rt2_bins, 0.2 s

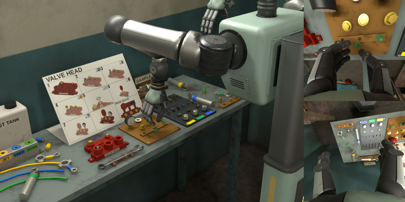R 476 -243 396, 0 0 -100, 0 100 0, 126, tips 0 -75 145, 23 74 147, 0 74 147, -23 74 147. L 458 161 66, 2 12 -99, -14 -98 -12, 20, tips 0 20 145, 23 -18 146, 0 -18 147, -23 -17 146. Base. Camera -693 1105 873, 70 -57 -43, -64 -77 -3

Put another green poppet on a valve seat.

0 128 128 128 128 128 128 0 128 128 128 128 128 128 128 128 128 128 128 128 128 123 123 129 128 119 215 128 128 128 128 128 128 128 128 128 128 128 128 128 128 128
